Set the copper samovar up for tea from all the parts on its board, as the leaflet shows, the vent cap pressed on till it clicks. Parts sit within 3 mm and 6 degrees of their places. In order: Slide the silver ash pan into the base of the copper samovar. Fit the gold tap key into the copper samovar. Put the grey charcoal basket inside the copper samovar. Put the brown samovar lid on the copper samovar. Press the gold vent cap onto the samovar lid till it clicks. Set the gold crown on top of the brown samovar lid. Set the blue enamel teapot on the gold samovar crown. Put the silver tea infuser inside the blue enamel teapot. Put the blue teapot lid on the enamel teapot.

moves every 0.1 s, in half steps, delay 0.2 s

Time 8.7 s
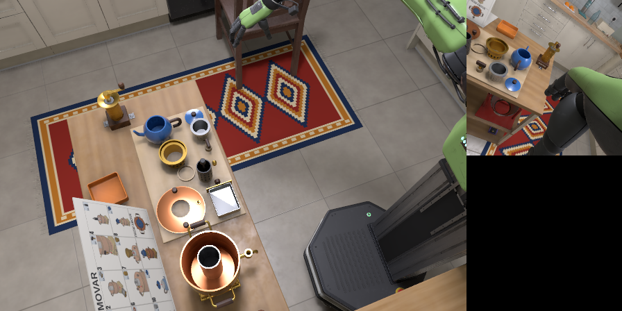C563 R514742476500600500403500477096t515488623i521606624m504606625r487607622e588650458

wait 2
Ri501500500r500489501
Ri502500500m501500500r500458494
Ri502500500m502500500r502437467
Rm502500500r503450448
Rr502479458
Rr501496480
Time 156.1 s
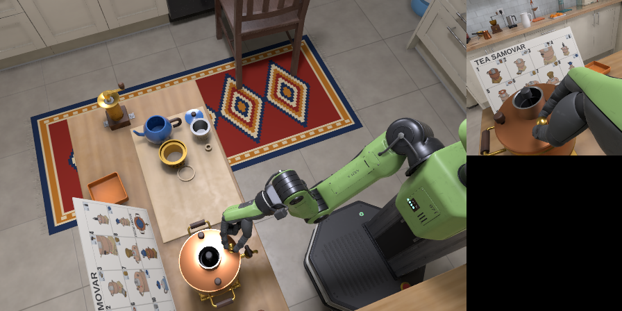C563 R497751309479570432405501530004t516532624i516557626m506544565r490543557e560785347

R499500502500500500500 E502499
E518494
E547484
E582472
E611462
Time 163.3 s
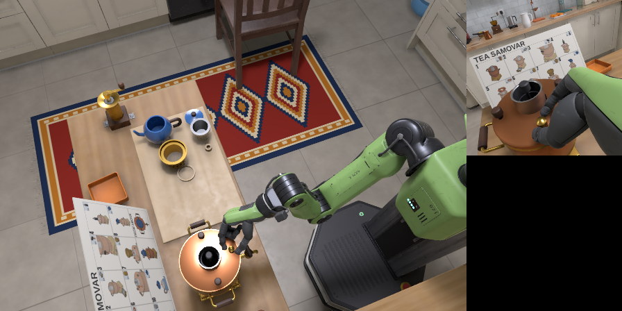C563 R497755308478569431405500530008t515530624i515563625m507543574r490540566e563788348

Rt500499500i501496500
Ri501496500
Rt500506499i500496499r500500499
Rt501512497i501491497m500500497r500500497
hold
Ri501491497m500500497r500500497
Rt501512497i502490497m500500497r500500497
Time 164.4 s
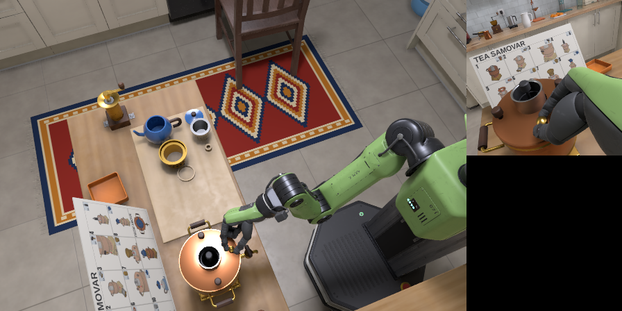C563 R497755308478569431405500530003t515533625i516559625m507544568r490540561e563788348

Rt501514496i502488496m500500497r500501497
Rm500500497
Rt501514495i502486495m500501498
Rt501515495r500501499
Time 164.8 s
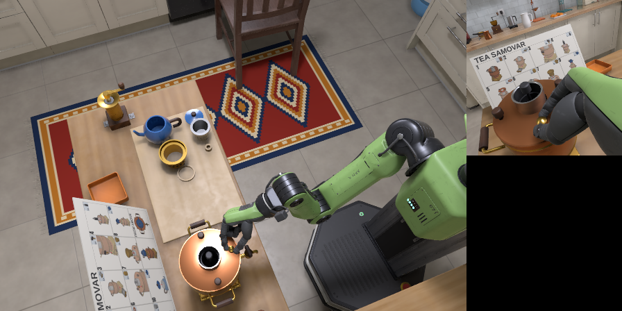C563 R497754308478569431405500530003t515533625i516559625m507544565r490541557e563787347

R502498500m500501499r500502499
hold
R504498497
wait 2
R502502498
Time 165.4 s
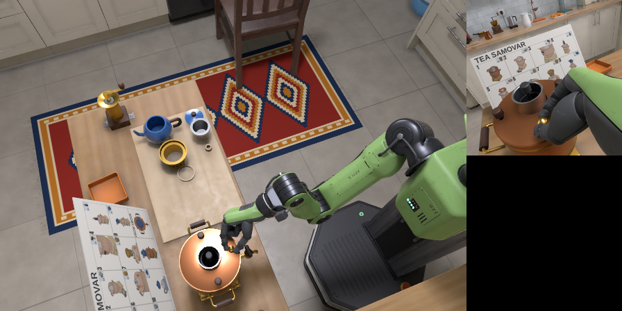C563 R498754308478569431405500530003t515534624i516559625m507545563r490543555e563787347

hold
R502504500
hold
hold
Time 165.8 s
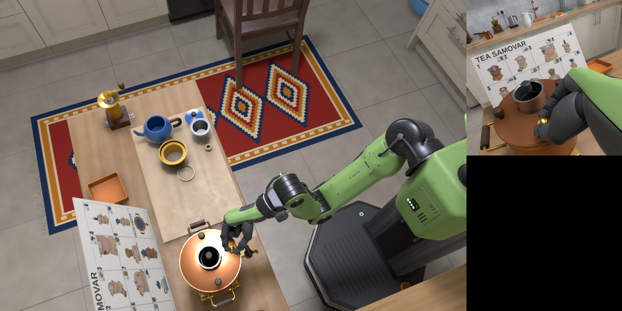C563 R498755308479569431405501530003t515534624i516559625m507545563r490543555e563787347

hold
Rt501507498i501492498
Rt501500500i500499500
Rt500498500i500501500
Rt500497500i500502500
Rt500497500i500503500
Rt500494500i499507500m500500502r500499502
Rm500497504r500499505
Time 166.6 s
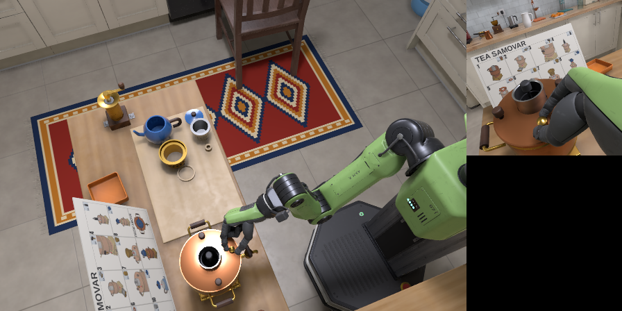C563 R498755308479569431405500530007t515531624i516561626m507545563r490543555e563788347

Rt500497500m500500505r500499506
Rm500498505r500499505
Rm499500507r500499505
Rr500498504
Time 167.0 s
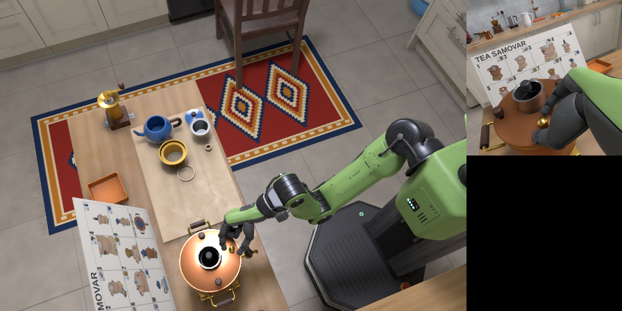C563 R498755308479569431405500530014t515526625i515568626m507543566r490542560e563788347

Rm499501504r500499503
R500496502m500501502
R503488506
R504478512500502500500
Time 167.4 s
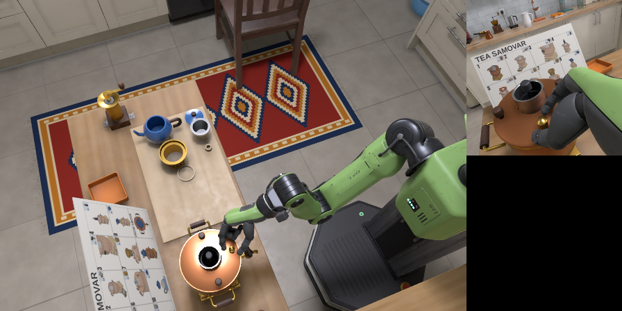C563 R498755308479569431405501530015t514526625i515568626m506543573r490540566e563788347

R504470516500504500500
R504468516
R506470513500502500500
R505480509500502500500
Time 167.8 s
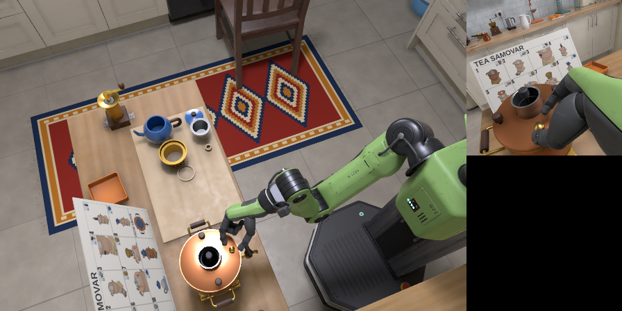C563 R499751310478569431405500531015t514526625i515568626m506544574r490540566e561786348

R503492506
hold
hold
hold
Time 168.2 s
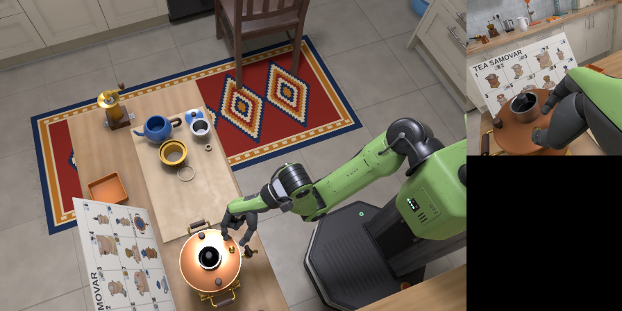C563 R500747312476569432406500533015t514526625i515568626m506544574r490540566e558783348

Rt500498500i500503500m500500501
Rt500484502i500517499m499503511r500500506
Rt500463498i500536495m498527535r498509529
Rt500449487i503551485m497565538r496547548
Rt499457483i503542483m499578520r494581533
Rt500473484i503524487m500556500r498572510
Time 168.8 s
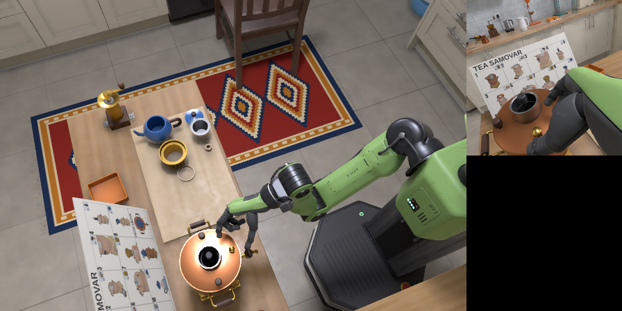C563 R499747312476569432406500533060t514500625i515595624m505557601r489543586e558783348

Rt501489490i504510493r502540493
Rt501496495m500510495r503516493
Rr501510494
R495502507500502500500t500508507i501490508m500494506r500499503
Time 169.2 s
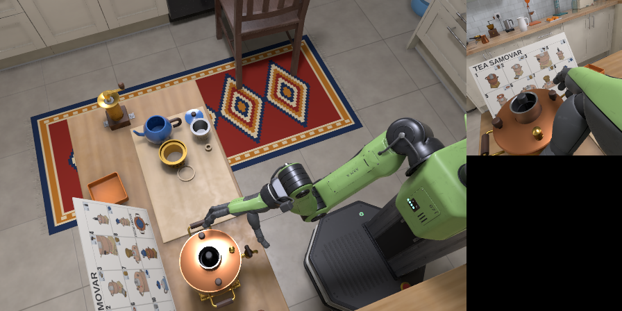C563 R499747312476569432406500533096t515465608i519628608m504625611r486621610e558783348

R489510520501508496500t500508508i500498501m500500501r500497504
R480522539501516492500t500504503i500498501m500499501r500495505
R472532557499524490500t500501501i500496504m500495504r500495504
R467538574499530490500t500501501i500497503m500495504r500495504
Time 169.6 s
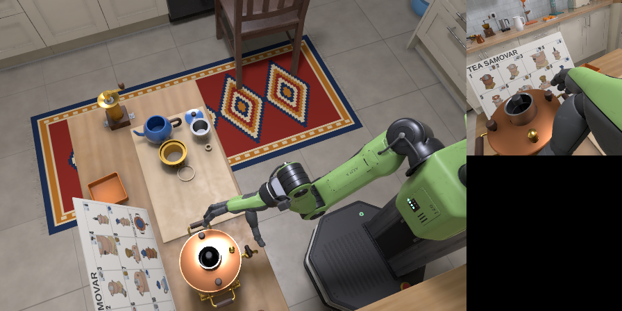C563 R498748315475570433407502536096t515470613i521625611m504626612r487625610e558783349

R466542584498534488500i500495504m500495504
R467542590500536488500t500502501i500496503m500496503r500498501
R470542594500536490500t500502501i500496503
R472538595501538492500t500503502
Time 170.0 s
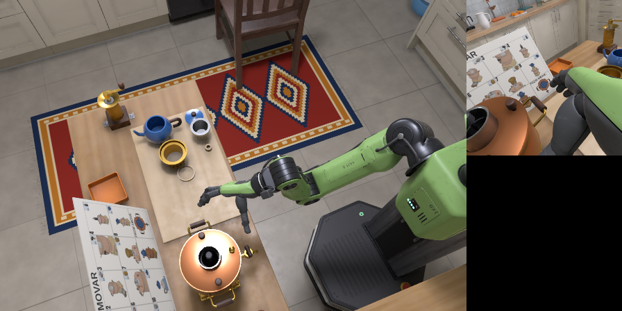C563 R491756330466572439418510556096t515472614i521621614m504621616r487620614e556786362

R474538597501538492500t500503502i500497502m500498501
R476536597501538492500t500502501i500499500m500500499
R478536598501538494500i500501500m500501500
R483532602501538496500i500501499m500501500
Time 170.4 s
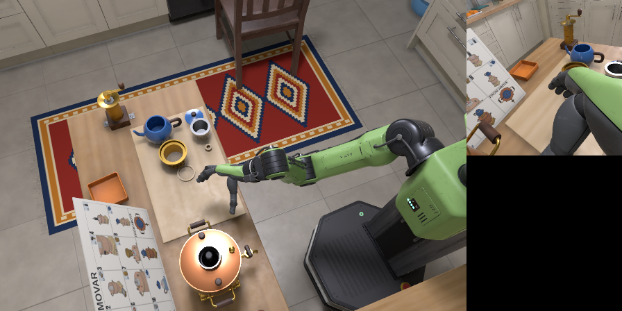C563 R485763348457574448434514574096t515475616i521618617m504618618r487619614e556787378

R485530603503538495500
R489528603503538495500
R492528604504538497500
R496526606504538499500
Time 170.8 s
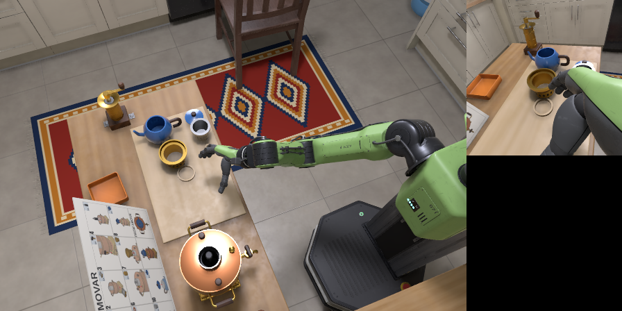C563 R481771372447576463460516590096t515476616i521618617m504619618r487619614e558786393

R498522607506538499500
R502520607506538501500
R504518607506538501500
R508516606509536503500
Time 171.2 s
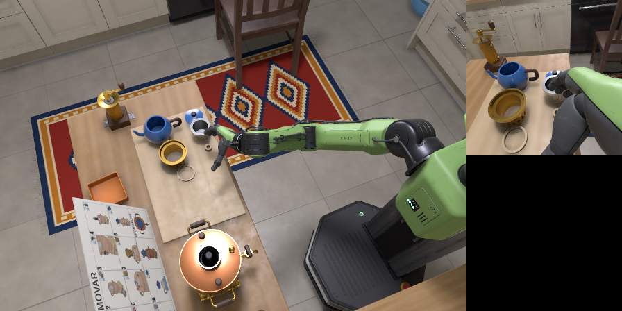C563 R480776391441578479483514598096t515476616i521618616m504619618r487619614e561783407

R510514608509536503500
R514512605510536502500
R516510607511536504500
R518506606511536506500
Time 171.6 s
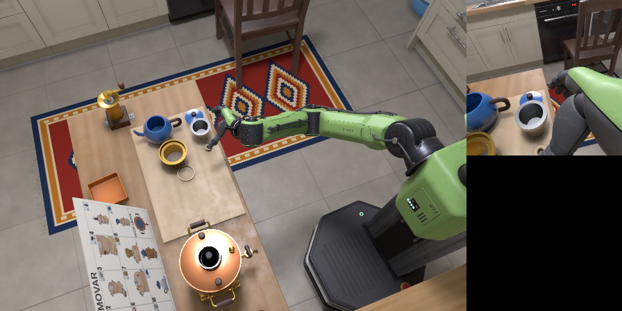C563 R481780417436577502512508599096t515476616i521618616m504619618r487619614e565778420

R522504606513534506500
R524500604513534506500
R528498603515532506500
R530494603515532506500
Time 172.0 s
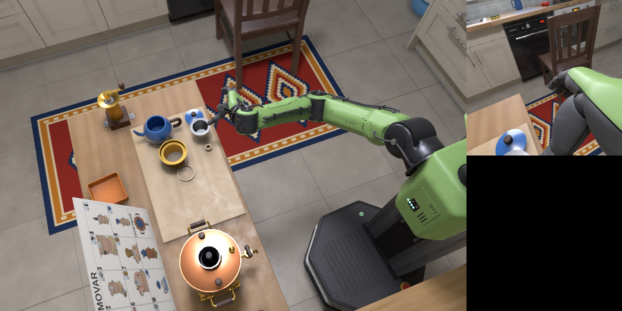C563 R485782440436573525536500593096t515476616i521618616m504619618r487619614e569772430

R534492602517532507500
R535490600517532507500
R537486600519530507500
R541482597519530507500
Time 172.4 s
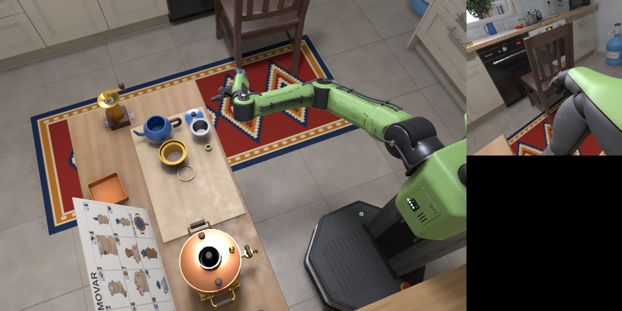C563 R491780462441566547557493582096t515476616i521618616m504619618r487619614e573765438

R543480597522530509500
R544478590522526509500
R543476585522524509500
R537476569519520507500
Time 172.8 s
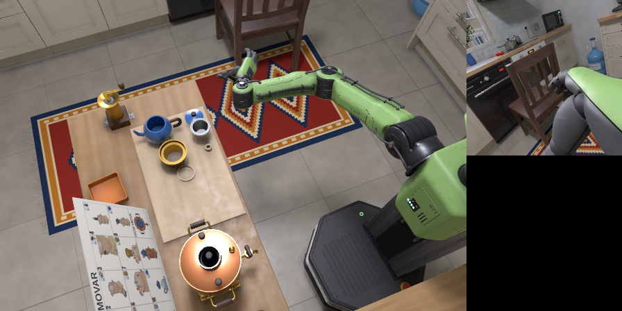C563 R499776483450554567574486566096t515476616i521618616m504619618r487619614e576757443

R528480550515516504500
R519486530509510503500
hold
hold
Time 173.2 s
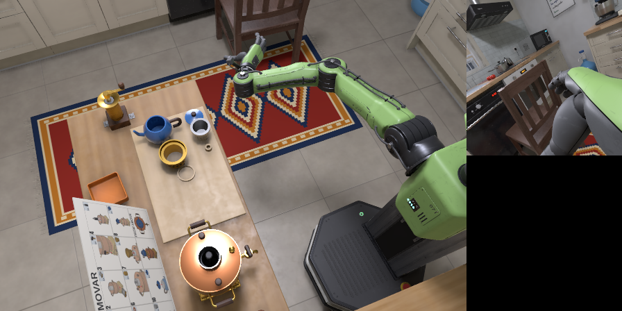C563 R506772496456544578582482555096t515476616i521618616m504619618r487619614e578752447

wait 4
R502502500
hold
hold
R500498498
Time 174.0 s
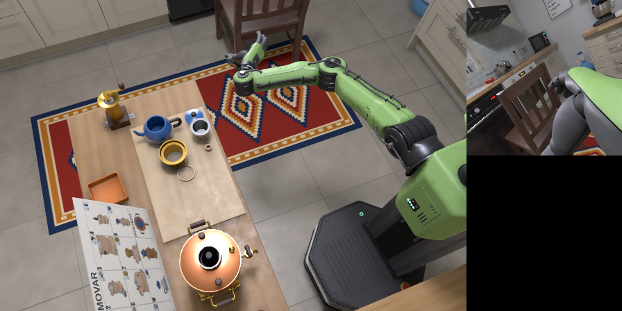C563 R507771498458542580583482553096t515476616i521618616m504619618r487619614e578751447

hold
B500500507
B500500519
B500500534
B500500547
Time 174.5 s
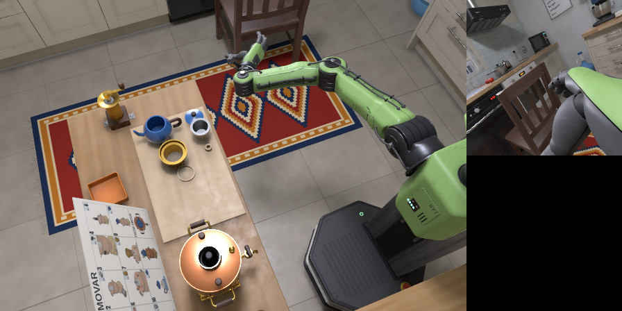C563 R507771497457542580583482553096t515476616i521618616m504619618r487619614e578751447

R498498496 B500500559
B500500568
R500500496 B500500573
B500500577
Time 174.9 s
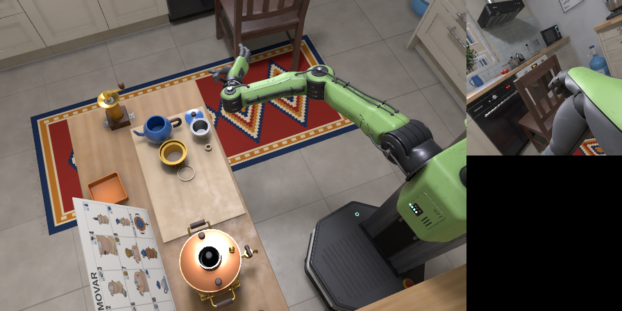C563 R488771478448543574575482564096t515476616i521618616m504619618r487619614e565751437

R500500498 B500500578
B500500577
B500500572
B500500564
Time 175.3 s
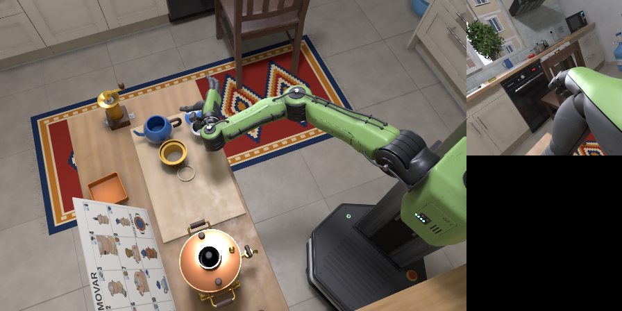C563 R463771439433543560559482578096t515476616i521618616m504619618r487619614e547751416

B500500554
R499500502 B500500542
B500500530
R499500502 B500500516
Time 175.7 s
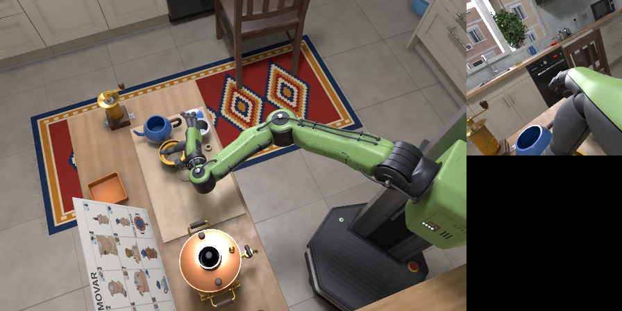C563 R448771401423543547544482588096t515476616i521618616m504619618r487619614e535751395

R500500504
hold
hold
hold
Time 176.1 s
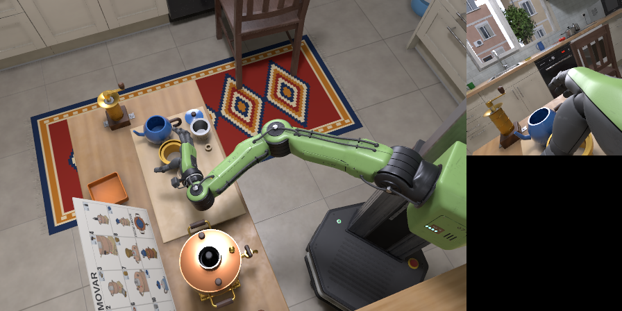C563 R445771390420542542539482591096t515476616i521618616m504619618r487619614e532751388

R501502498
R506514501497504501500
R512530503493508501500
R524546509492514498500
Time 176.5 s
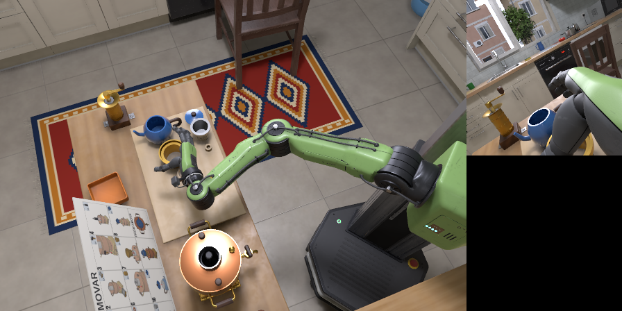C563 R445772391420542543539482590096t515476616i521618616m504619618r487619614e532751389

R535552515495520497500
R533542518493524497500
R520524518489526495500
R506514512482524496500
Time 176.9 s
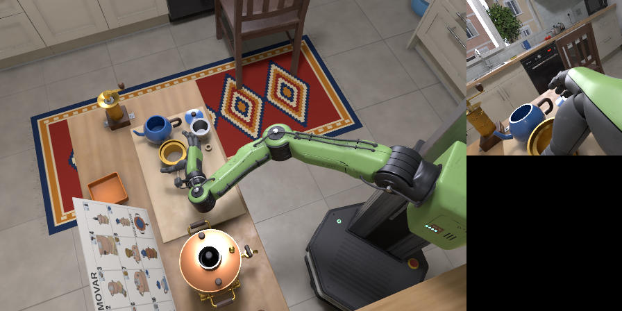C563 R451781393426545549549486586096t515476616i521618616m504619618r487619614e533756387

R497514507481520498500
R491518505483512498500
R488520506486506498500
R491514505
